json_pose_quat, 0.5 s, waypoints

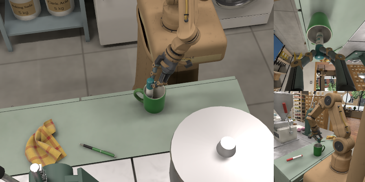R 348 -139 152, 3 -45 -89, 99 10 -2, 12, tips 0 -15 123, 10 7 122, -10 16 123. Camera 1200 -328 1295, -58 9 -81, 16 99 -1
{"arm": {"position": [0.348, -0.139, 0.152], "rotation": [0.165, 0.649, 0.724, -0.163], "gripper": 0.012, "thumb": [0.000, -0.015, 0.123], "index": [0.010, 0.007, 0.122], "middle": [-0.010, 0.016, 0.123]}}

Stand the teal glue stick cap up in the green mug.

{"arm": {"position": [0.347, -0.138, 0.104], "rotation": [0.166, 0.649, 0.725, -0.162], "gripper": 0.001, "thumb": [0.000, -0.002, 0.117], "index": [0.010, 0.001, 0.119], "middle": [-0.010, 0.003, 0.118]}}
